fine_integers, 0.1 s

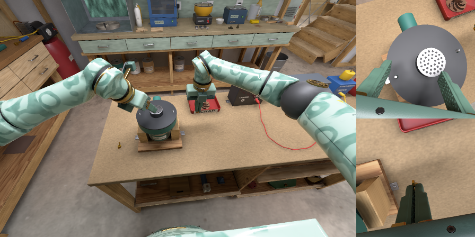R 567 -145 972, 1 0 -100, -2 -100 0, 2. L 520 77 1053, 42 -29 -86, -56 -83 0, 74. Base. Head -6 49. Camera 128 -9 1419, 65 -7 -75, -10 -99 0
56704,-14476,97179,-31399,283,-108,209,52027,7663,105325,27599,-8424,7597,7435,0,0,0,-1043,8522

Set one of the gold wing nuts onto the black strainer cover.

56218,-13007,102024,-31399,133,26,0,51029,13023,105435,28731,-6913,6081,7435,3,2,-1,-1035,8518
